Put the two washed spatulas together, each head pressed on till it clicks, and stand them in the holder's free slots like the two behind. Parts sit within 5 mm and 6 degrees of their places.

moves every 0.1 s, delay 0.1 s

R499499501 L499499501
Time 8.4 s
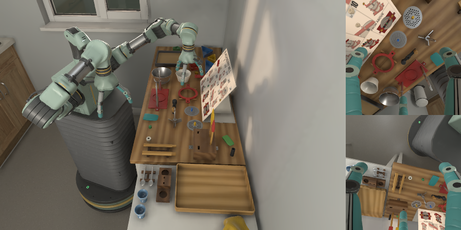C542 R438653444500600500535500594142t500418647i571541647m429541647e396621395 L524669523500600500466500406142t500582647i571459647m429459647e487627580

R499497501 L499496501
R499490501e502492500 L499490501e501493497
R499481501e501483500 L499481500e501484497
R499472501e501474501 L498472500e501475497
R498466501e500469502 L498465501e499469496
R498467501e501470502 L498467501e500470496
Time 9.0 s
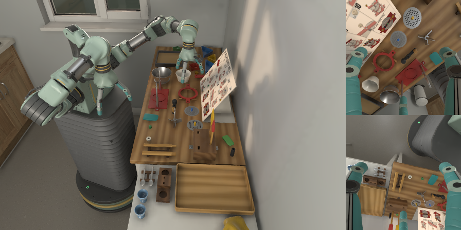C542 R438649444500600500535500594142t500418647i571541647m429541647e396617396 L524665523500600500466500406142t500582647i571459647m429459647e486623580

R498468501e501471501 L499469501e500471496
R499470500e502472500 L499471500e501473497
R500471500e502472500 L499471500e502473497
R500473500e502473499 L499473501e502474498
R499479501e503478497 L499479501e503478500
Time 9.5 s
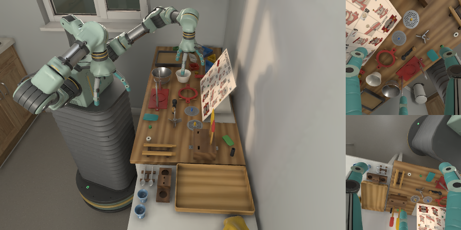C542 R438636444500600500535500594142t500418647i571541647m429541647e396605396 L524652523500600500466500406142t500582647i571459647m429459647e486610580

hold
L499494501
hold
hold
hold
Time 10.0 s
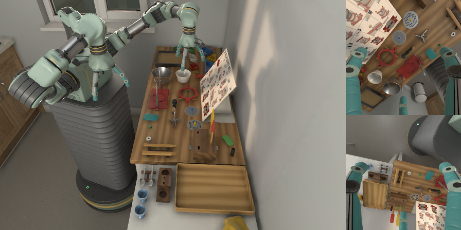C542 R438631444500600500535500594142t500418647i571541647m429541647e396599395 L524647523500600500466500406142t500582647i571459647m429459647e487605580

hold
B500500499
B500500494
B501500486
B502500475
B502500464
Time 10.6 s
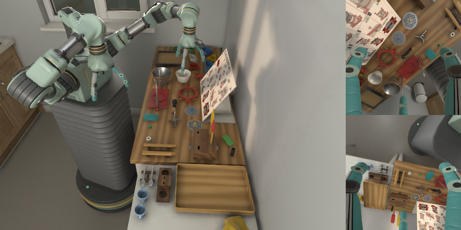C542 R437631444500600500536500593142t500418647i571541647m429541647e394599395 L524647521500600500464500407142t500582647i571459647m429459647e488605579

B502500454
B503499445
B503499437
B504499430
B504500424
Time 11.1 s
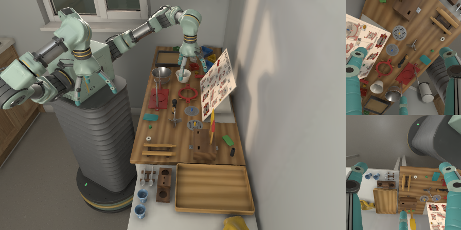C542 R425631435500600500551500586142t500418647i571541647m429541647e374599394 L524647496500600500449500414142t500582647i571459647m429459647e497605559

B504500420
L499499501 B504500416
B505499414
B505499412
B504499413
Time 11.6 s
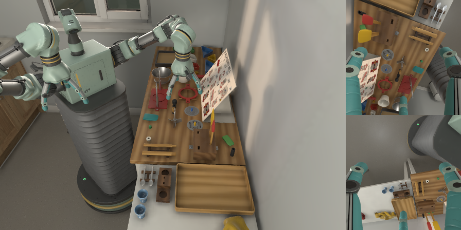C542 R401631425500600500573500568142t500418647i571541647m429541647e341599400 L513647456500600500427500431142t500582647i571459647m429459647e505605524

B504499414
B504499418
B504500422
B504500428
B504500434
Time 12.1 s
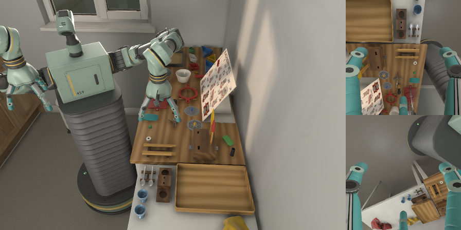C542 R373631422500600500590500544142t500418647i571541647m429541647e309599415 L490647419500600500410500456142t500582647i571459647m429459647e502605487

B503499442
B503500451
B502500460
B502500470
B501499481
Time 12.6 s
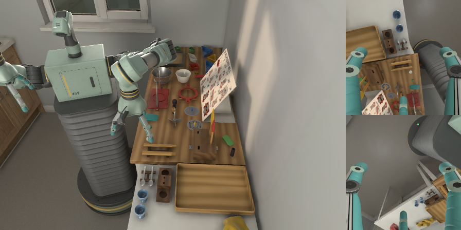C542 R356631424500600500597500526142t500418647i571541647m429541647e292599430 L469647399500600500403500474142t500582647i571459647m429459647e495605463

B501500491
hold
hold
hold
hold
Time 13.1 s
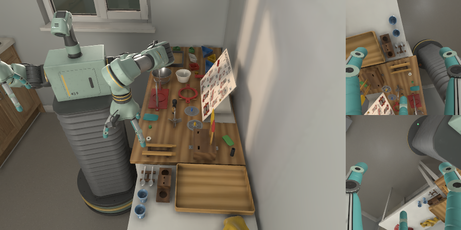C542 R353631425500600500597500522142t500418647i571541647m429541647e289599433 L465647396500600500403500477142t500582647i571459647m429459647e493605459

hold
L505497504500501500500t500497500i497502500m503502500
L513496507500502500500t500488500i490506500m510506500
L527493513500503500500t500488500i490506500m510506500
L540491518500505500500t500490500i490505500m510505500
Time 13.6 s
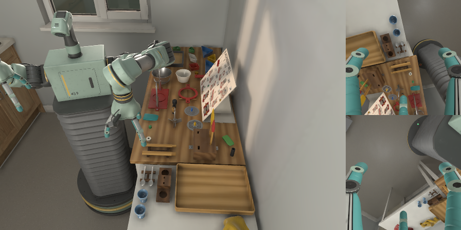C542 R352631425500600500597500522142t500418647i571541647m429541647e289599433 L466646396500600500402500478139t500578647i567461647m433461647e494604460

L553489524500507500500t500493500i491505500m509505500
L561488529500509500500t500494500i490506500m510506500
L566490532500509500500t500495500i491506500m509506500
L568491533500509500500t500494500i491506500m509506500
L569494534500508500500t500493500i490506500m510506500
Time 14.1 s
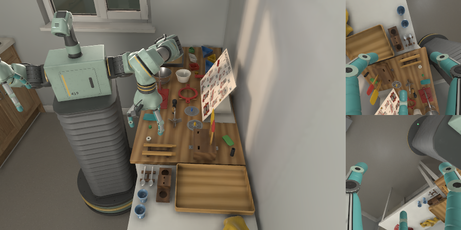C542 R353631425500600500597500522142t500418647i571541647m429541647e289599433 L487643405500600500401500487107t500564647i552470647m448470647e503603471

L569497534500508499500t500492500i490505500m510505500
L568500535500507499500t500492500i490505500m510505500
L567503536500507499500t500492500i490506500m510506500
L566506536500507500500t500492500i490506500m510506500
L566510536500507500500t500492500i496503500m505503500
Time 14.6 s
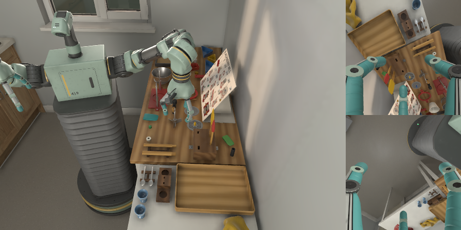C542 R353631425500600500597500522142t500418647i571541647m429541647e289599433 L514642418500600500400500498078t500553647i538478647m462478647e512604485

L565514536500507500500t500489500i496502500m504502500
L564518537500506499500t500488500
L562522537t500498500i494503499m506503499
L560526536500503499500t500497500i499501500m501501500
L557532535t500497500e517529512
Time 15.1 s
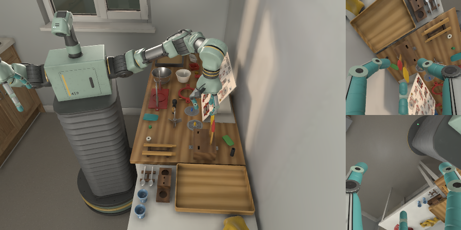C542 R353631425500600500597500522142t500418647i571541647m429541647e289599433 L541648431500600499400500507058t500539647i531482647m469482647e518609496

L555537534e516531511
L551543533e517535509
L548547532e514532509
L542552529
L537557527
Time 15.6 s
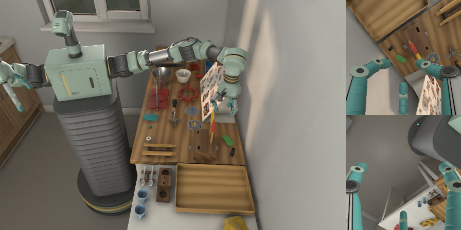C542 R353631425500600500597500522142t500418647i571541647m429541647e289599433 L564664444500600500400500508056t500536647i531482647m469482647e525621501

L532561523
L527565521
L522568517
L517569514
L512565510
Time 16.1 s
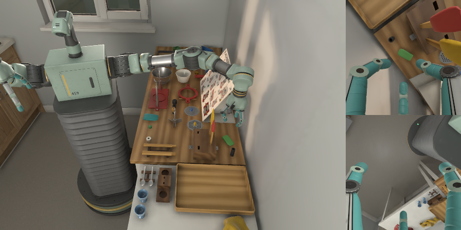C542 R353631425500600500597500522142t500418647i571541647m429541647e289599433 L577689453500600500400500508056t500536647i531482647m469482647e529634505

L507558508
L503544505
L501531503
L499517502
hold
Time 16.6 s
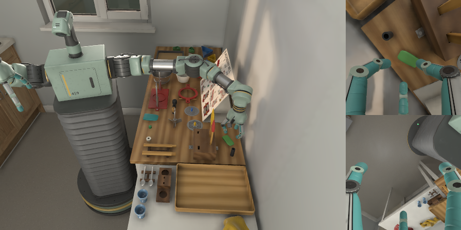C542 R353631425500600500597500522142t500418647i571541647m429541647e289599433 L581712456500600500400500508056t500536647i531482647m469482647e531644505

hold
hold
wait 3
L498496501
L497495501
hold
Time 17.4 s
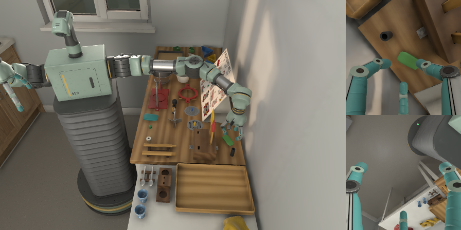C542 R353631425500600500597500522142t500418647i571541647m429541647e289599433 L581714456500600500400500508056t500536647i531482647m469482647e531645505

hold
L498498502
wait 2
L499503501
L499510501
L499521501501499500500
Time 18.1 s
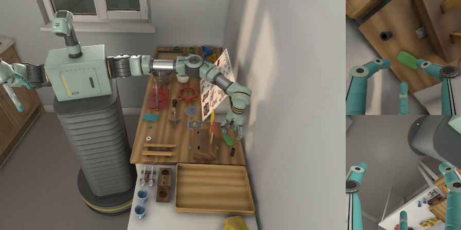C542 R353631425500600500597500522142t500418647i571541647m429541647e289599433 L581713456500600500400500508056t500536647i531482647m469482647e531645506

L499530500
L499535500
L499535501
L498529501
L498522501
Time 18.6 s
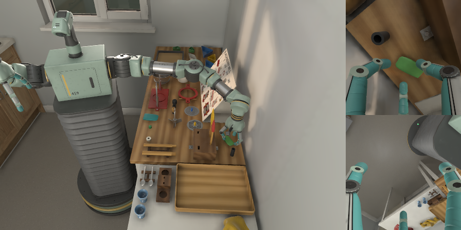C542 R353631425500600500597500522142t500418647i571541647m429541647e289599433 L581725456500600501400500507056t500536647i531482647m469482647e530650502

L498514501
L498508501
hold
hold
hold
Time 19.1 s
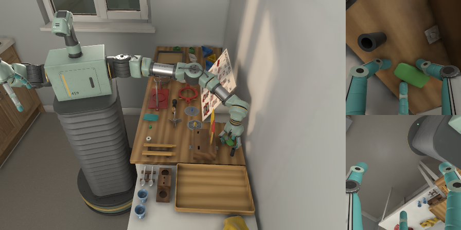C542 R353631425500600500597500522142t500418647i571541647m429541647e289599433 L581731456500600500400500507056t500536647i531482647m469482647e530653501

hold
Lt500495500i496502500m504502500
Lt500487500i489506500m511506500
hold
L499501501t500487500i489506500m511506500
Lt500498499i499501499m502502499
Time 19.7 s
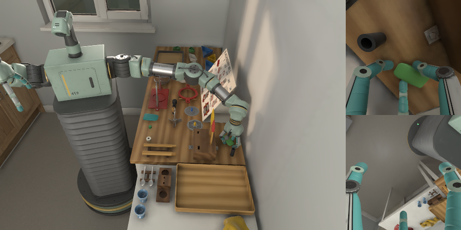C542 R353631425500600500597500522142t500418647i571541647m429541647e289599433 L581731456500600500400500507040t500527647i524486647m475485647e530653501

Lt500495497i497502498m506505497
Lt500493496i495503496m509507495
hold
Lt500492498i495503498m510507497
Lm509507497
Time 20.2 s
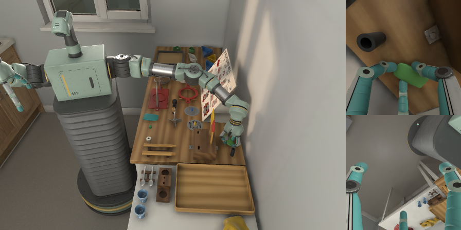C542 R353631425500600500597500522142t500418647i571541647m429541647e289599433 L581732456500600501400500507036t500526646i520488645m476485646e530653501

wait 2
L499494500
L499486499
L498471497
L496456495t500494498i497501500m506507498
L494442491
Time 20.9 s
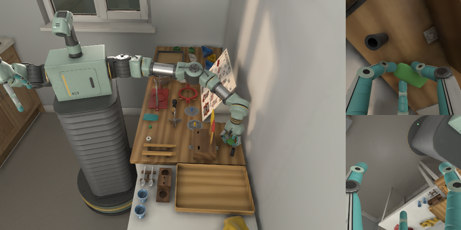C542 R353631425500600500597500522142t500418647i571541647m429541647e289599433 L581727455500600501400500507035t500526647i520488645m476485647e530652501

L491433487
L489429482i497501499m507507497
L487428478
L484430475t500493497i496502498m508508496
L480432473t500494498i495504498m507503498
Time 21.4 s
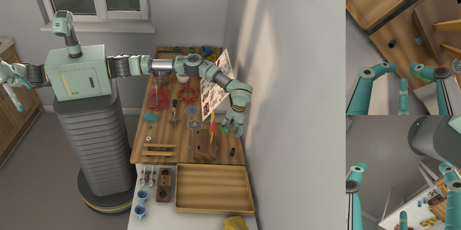C542 R353631425500600500597500522142t500418647i571541647m429541647e289599433 L578702448500600500400500507027t500521645i518489645m481490645e530641501

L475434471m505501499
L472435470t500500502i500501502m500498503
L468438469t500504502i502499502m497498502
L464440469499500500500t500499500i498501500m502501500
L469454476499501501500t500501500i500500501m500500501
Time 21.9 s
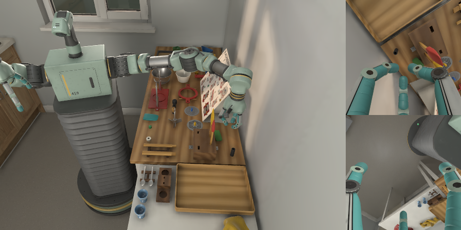C542 R353631425500600500597500522142t500418647i571541647m429541647e289599433 L568676436500600500400500507022t500519646i516491646m483490646e525628492

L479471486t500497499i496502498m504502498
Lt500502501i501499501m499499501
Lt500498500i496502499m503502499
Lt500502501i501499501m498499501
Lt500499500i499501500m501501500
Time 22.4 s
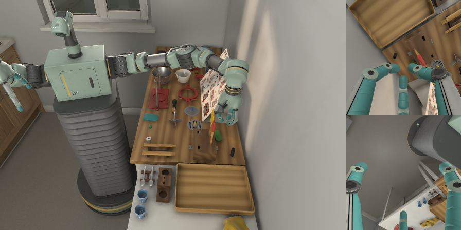C542 R353631425500600500597500522142t500418647i571541647m429541647e289599433 L562667431499600500400499508017t500518646i514492645m486492645e522622488

L498498501500498500500t500504500i503498500m497498500
L498498501500496500500t500511501i511494501m490494501
L500497502500491500500t500516501i516491501m484491501
L501497503500487500500t500514501i515492501m486492501
L504497504500482500500
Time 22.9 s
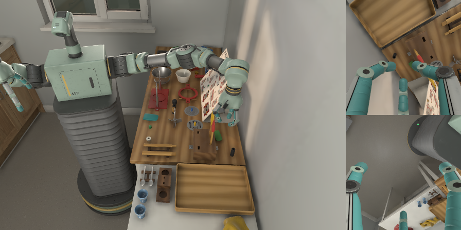C542 R353631425500600500597500522142t500418647i571541647m429541647e289599433 L562667431499600500400499503042t500530647i524486646m475486646e522622488

L505497505500479500500
L507498507500476500500i502499500m498499500
L508498508501475500500
L509500511501475500500
L510502513501475500500
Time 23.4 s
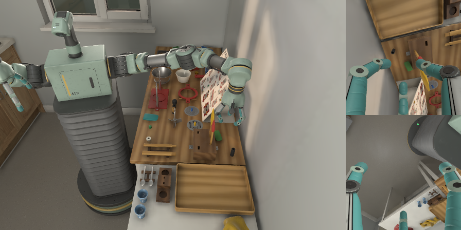C542 R353631425500600500597500522142t500418647i571541647m429541647e289599433 L565667433499600500404499473055t500536647i531482647m469482646e521622487

L510505516500475500500
L509508518500475500500
L508511520500475500500
L507514522500476500500
L506518523500476499500
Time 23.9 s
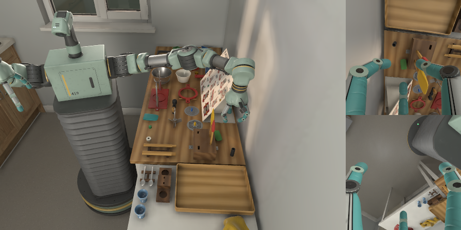C542 R353631425500600500597500522142t500418647i571541647m429541647e289599433 L570670439498600500419499442056t500536647i531482647m469482646e523624490

L505521525500476500500
L503525527501475500500
L502528528501475500500
L500532529501475500500
L498535529500475500500
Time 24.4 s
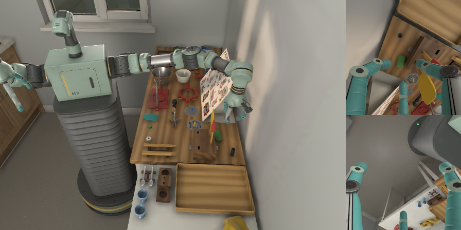C542 R353631425500600500597500522142t500418647i571541647m429541647e289599433 L572680449499600500443499418056t500536647i531482647m469482646e528630502

L496537529500475500500
L496538528500475500500
L495539527500475500500
L494540525500475500500
L493539523500475500500
